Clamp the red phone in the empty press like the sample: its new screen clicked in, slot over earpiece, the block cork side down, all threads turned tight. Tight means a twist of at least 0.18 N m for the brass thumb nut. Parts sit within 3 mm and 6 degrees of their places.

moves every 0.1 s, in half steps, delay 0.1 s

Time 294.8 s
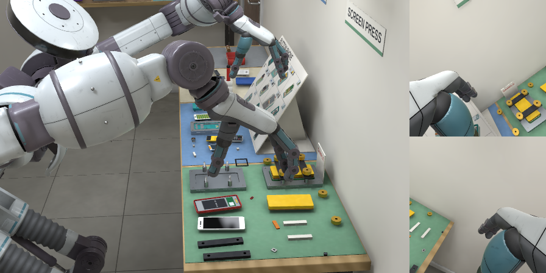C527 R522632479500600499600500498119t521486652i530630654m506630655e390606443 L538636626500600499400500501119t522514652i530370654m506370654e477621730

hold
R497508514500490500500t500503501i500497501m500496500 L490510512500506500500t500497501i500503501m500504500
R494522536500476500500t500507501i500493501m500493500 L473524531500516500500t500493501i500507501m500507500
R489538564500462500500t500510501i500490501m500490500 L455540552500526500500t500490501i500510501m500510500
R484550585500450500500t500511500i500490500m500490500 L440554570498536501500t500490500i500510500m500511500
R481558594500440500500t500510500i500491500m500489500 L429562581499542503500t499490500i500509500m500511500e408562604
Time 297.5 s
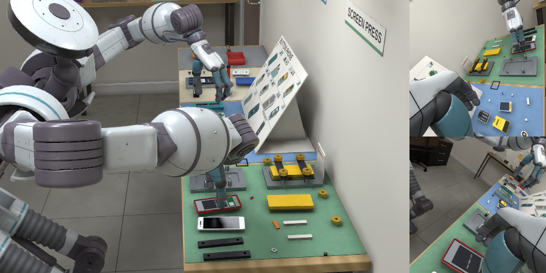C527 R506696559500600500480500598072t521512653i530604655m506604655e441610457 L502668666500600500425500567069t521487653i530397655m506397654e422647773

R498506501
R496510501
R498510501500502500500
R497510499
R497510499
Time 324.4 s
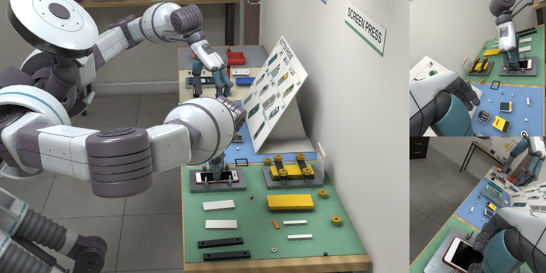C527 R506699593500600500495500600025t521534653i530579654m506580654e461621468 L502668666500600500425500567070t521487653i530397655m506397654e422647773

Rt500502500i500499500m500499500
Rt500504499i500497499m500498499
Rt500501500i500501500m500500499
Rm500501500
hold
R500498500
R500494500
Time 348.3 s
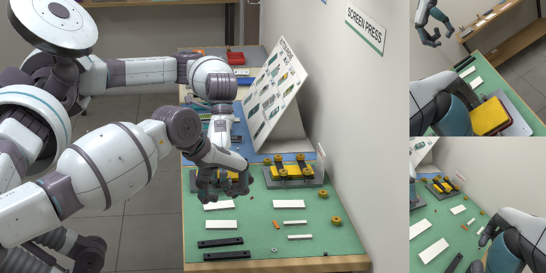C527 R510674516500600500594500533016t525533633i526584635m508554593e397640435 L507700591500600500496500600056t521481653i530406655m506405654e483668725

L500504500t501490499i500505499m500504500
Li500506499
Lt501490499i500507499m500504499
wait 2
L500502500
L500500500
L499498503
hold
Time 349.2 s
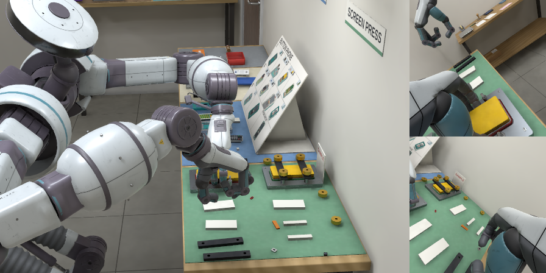C527 R510674516500600500594500533016t525533633i526584635m508554593e397640435 L507700592500600500496500600052t521479653i530407654m506406654e483667725

L499500503
L499502503
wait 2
Lt500493499i500505499
Lt500498500i500502500m500501500
Lt500501500i500499500m500499500
hold
Lt500501500i500499500m500499500
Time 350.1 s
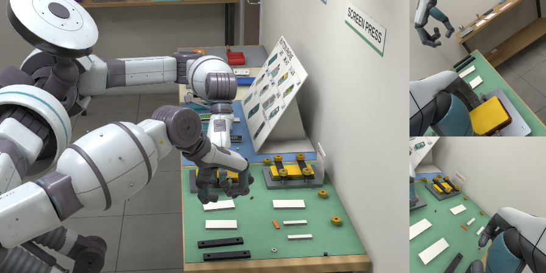C527 R510674516500600500594500533016t525533633i526584635m508554593e397640435 L507700592500600500496500600055t521480653i530405654m506405654e483667725

Li500499500m500499500
Lt500503500i500496500m500497500
Lt500507500i500492500m500493500
Lt500510500i500489500m500492500
Lt500507500i500490500
Lt500502500i500493500m500495500
Lt500499500i500499500
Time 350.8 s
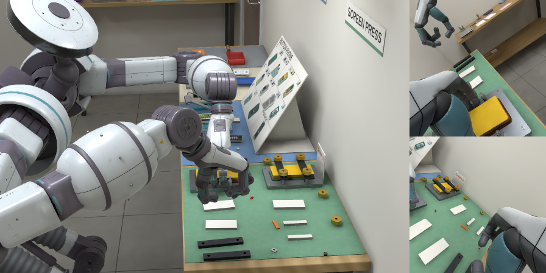C527 R510674516500600500594500533016t525533633i526584635m508554593e397640435 L507700592500600500496500600074t521490653i530393654m506397654e483668726

Li500503500
Li500504500
Lt500496500i500501500m499500500
Lt501493500i500502500m500502500
Lt501490500i500504500m500504500
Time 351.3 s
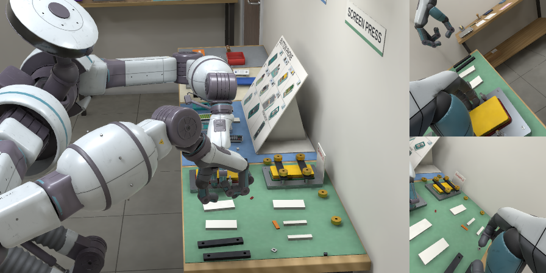C527 R510674516500600500594500533016t525533633i526584635m508554593e397640435 L507700592500600500496500600072t521487653i530395654m506395654e483668725

R501504497500502500500t500498500i500502500 L502498499t500495500m500503500
R502524489500510500500t499494500i499505500 L502476499t500499500m500501500
R503546480500518500500t500491501i499508500 L500448500500498500500t499506500i500499500
R504568469500526500500t498490506i498510505 L499420504t500507500i500498500m500498500e506456500
R502566471500524500500t496490511i498509509 L500422506500498500500e504456505
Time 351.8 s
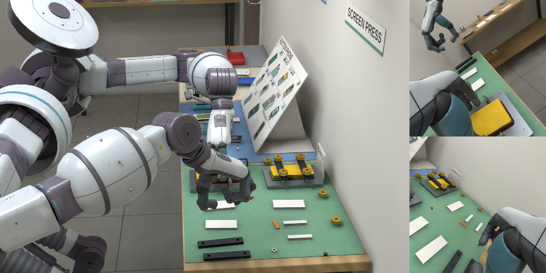C527 R511681513500600500597500524026t524526634i525590636m508554593e395643435 L507692592500600500495500600066t521484653i530398654m506398654e484662725

R502536487499514498500t496490514i497510515 L500456506
R501508497t499492512i498506513 Lt500501500i500499500
Rt503491508i499509508
Rt503490504i500510503
Rt500488502i500512501
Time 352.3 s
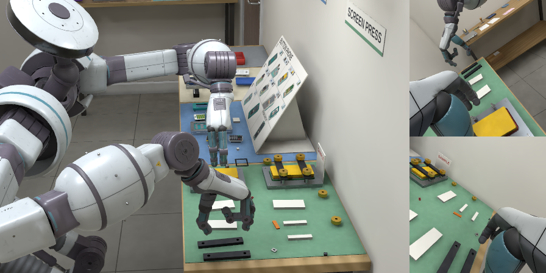C527 R511688510500600500599500515050t522510652i521606654m508554593e394645435 L507684593500600500495500600071t521488653i530396654m506396654e484659725

Rt501488501i500511501
Rt501487500i500510500
Rt499489499i501510499
Rt498490498i501509498
hold
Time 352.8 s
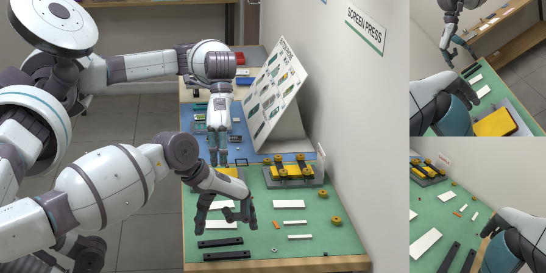C527 R511688510500600500599500515079t523491653i522626654m508554593e394645435 L507684593500600500495500600071t521488653i530396654m506396654e484659725

Ri500502499
hold
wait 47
Lt500501500i500498500m500499500
Lt500508501i501495501m501494501
Lt500513501i502483501m502485501
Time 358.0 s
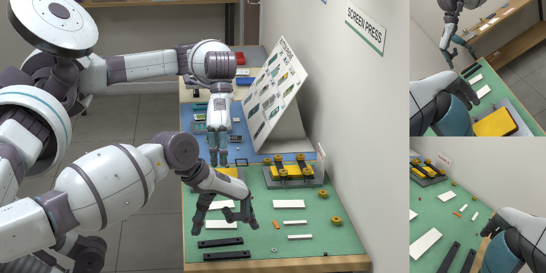C527 R511688510500600500599500515083t522486652i522625654m508554593e394645435 L507684593500600500495500600073t521488653i530395655m506396654e484659725

Lt500520499i503482500m503480500
Lt501513499i503483498m502481499
Lt500511498m501488499
Lt500506499
Lt500504499i500499500
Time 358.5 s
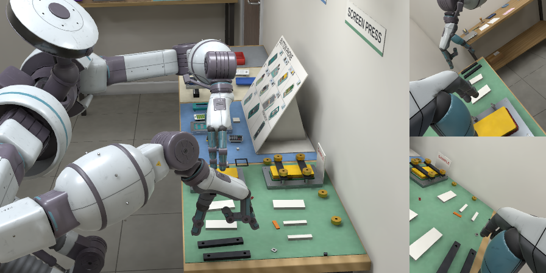C527 R511688510500600500599500515083t522486652i522625654m508554593e394645435 L507684593500600500495500600119t522511653i534372654m509371654e484659725

hold
Li500499500
hold
hold
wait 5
R501520496500502500500 L501474502t500497501i500503501m500504500
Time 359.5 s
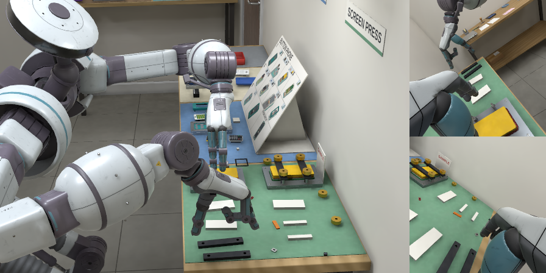C527 R511688510500600500599500515083t522486652i522625654m508554593e394645435 L507684593500600500495500600119t522514652i534370654m509370654e484659725

R500538494500506500500 L499448509500498500500t500494501i500507501m500507500
R499548492500506500500 L498438537500488500500t500491501i500509501m500510500
R499546492500506500500 L495446570500478500500t499490500i500510500m500510500e458464560
R499538496500506500500 L494464600500470500500t499490500i500509500m500511500e434474588
R499530498 L493482615500464500500t500490500i500510500m500511500e416486598
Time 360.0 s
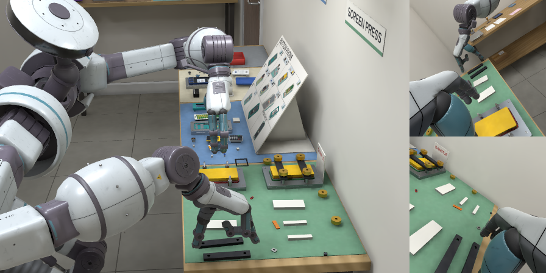C527 R511698508500600501599500510083t522486652i522625654m508554593e393648434 L506671604501600500483500599100t521502653i534382655m509382654e476652737

R499516498 L493494622501462502500t500490500i500510500m500511500e406494598
L494492619501464502500t500489500i500510500m500510500e399490592
R500500500 L493494617501464502500t500489500i500510500m501510500e395490585
L493494617502464499500t500489500i500511500m501511500
L494494613502464499500t500490500i500511500m500511500
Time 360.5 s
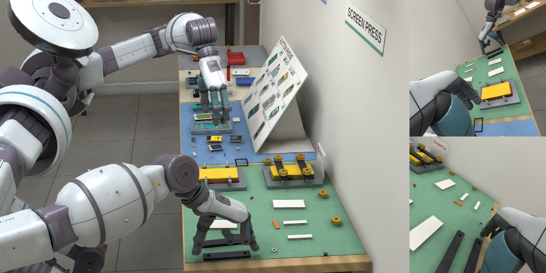C527 R511701508500600500600500509083t522486652i522625654m508554593e393648434 L504669636500600499450501587067t521486653i534399655m509399654e448650761

L494494606501466502500t500491500i500511500m500511500
L495496591501472502500t500491500i500511500m500510500
L496496576503478501500t500491500i500506500m500505500
L497496556503482501500t500501500m500501500
L500498540502486499500t500498499i500504499m500503499
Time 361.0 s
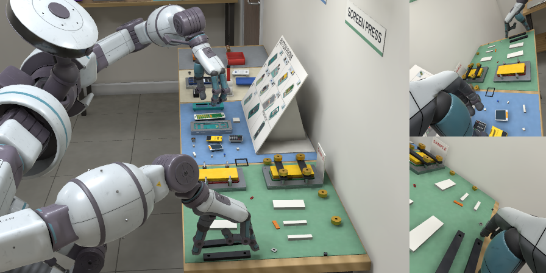C527 R511701508500600500600500509083t522486652i522625654m508554593e393648434 L503668662500600500429500570038t521472653i534414655m509414654e426649772

L499500522t500499500i500502500m500501500
Lt500499500m500499500
Lt500497500i500501500m500501500
Lt500499500i500499500m500501500
Lt500499500i500500499m500500501
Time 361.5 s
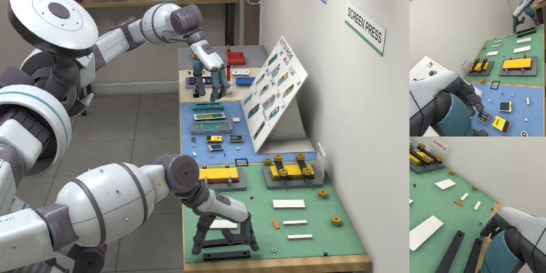C527 R511701508500600500600500509083t522486652i522625654m508554593e393648434 L502668666500600500426500567035t521471653i534416655m509415654e423649773

Lt500496500i500502500m500501500
Lt500500501i500499500m500500501
Lt500499500m499500500
Li500499500m499500500
Lm500500499
Lm501500500
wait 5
R502504499500502500500
R502508499
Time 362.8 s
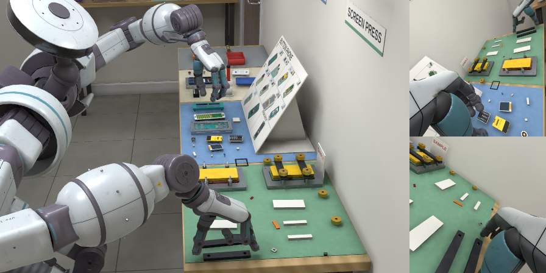C527 R511701508500600500600500509083t522486652i522625654m508554593e393648434 L502668666500600500426500567033t521469653i534416655m509415655e423649773

R502510499
R502510499
R500510500
R500510500
R500510500
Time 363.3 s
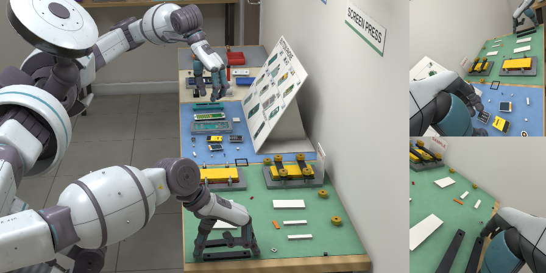C527 R512704508500600500600500508083t522486652i522625654m508554593e393648434 L502668666500600500426500567033t521469653i534416655m509415655e423649773

R500510500
R500510500i500505498
R500500500i500506498
Ri500507498
hold
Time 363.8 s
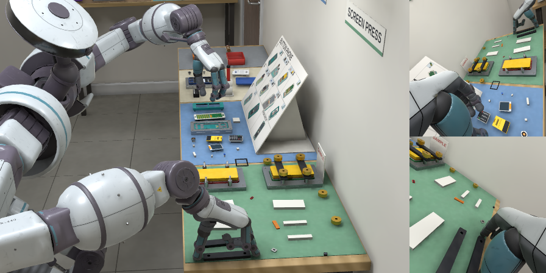C527 R512704508501600500600499508084t522486652i522627654m508554593e393648434 L502668666500600500426500567033t521469653i534416655m509415655e423649773

Ri500503499
R500498500
Ri500498500
Ri500498501
Rt500502501i500495502
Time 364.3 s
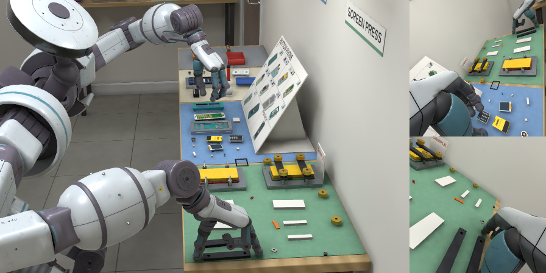C527 R512705508500600500600500508086t521486652i522630652m508554593e393648434 L502668666500600500426500567033t521469653i534416655m509415655e423649773

Rt500510502i500489502
Ri500489502
R500502500i500492501
Rt500504501m500500499
Rt500511503i500488503m500500497
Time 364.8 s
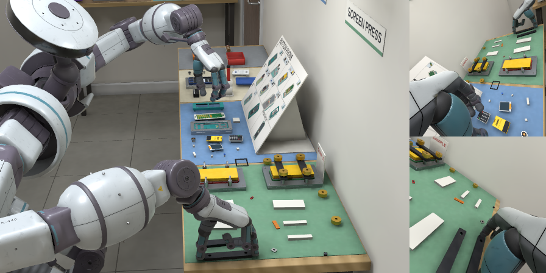C527 R512704508500600500600500508075t521493653i522622654m508554593e393648434 L502668666500600500426500567033t521469653i534416655m509415655e423649773

Rt500519503i500480503m500499496
Rt501520503i501479503m500500496
Rm500500496
Rm500500496
Rt500519502m500500496
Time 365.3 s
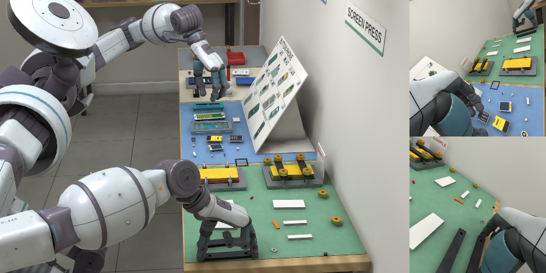C527 R512704508500600500600500508073t521494654i521621655m508554587e393648434 L502668666500600500426500567033t521469653i534416655m509415655e423649773

Rm500500496
hold
R500500500m500500496
R500488500
R500466500
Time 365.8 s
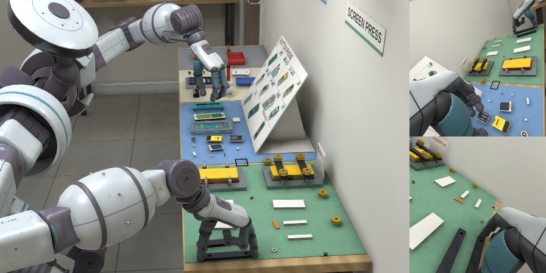C527 R512704508500600500600500508073t521494654i521621655m509554581e393648434 L502668666500600500426500567033t521469653i534416655m509415655e423649773

R500440500m500501498
R499420504500498500500
R500420530500486500500
R502434565500466500500
R506456593499450503500
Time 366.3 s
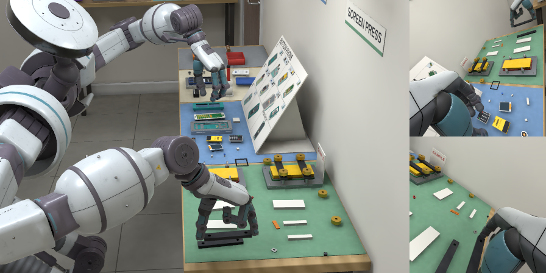C527 R512686512501600500599499516074t521494654i521621655m509555579e397642435 L502668665500600500426500567033t521469653i534416655m509415655e423649773

R508476610501442502500
R507486619500440500500e573444520
R505490619502440499500
R505494619503438501500
R507498619503438501500
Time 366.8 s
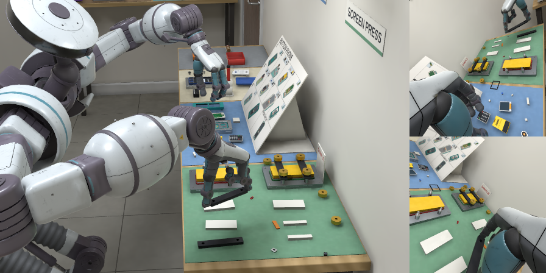C527 R513681542500600499576501565074t521494654i521621655m509555579e418624442 L502668666500600500426500567033t521469653i534416655m509415655e423649773

R506504621503438501500e603460550
R505508619503438501500e608472557
R505512615503440501500e606484559
R505512609503444501500e604494565
R504512600503450501500e595500563
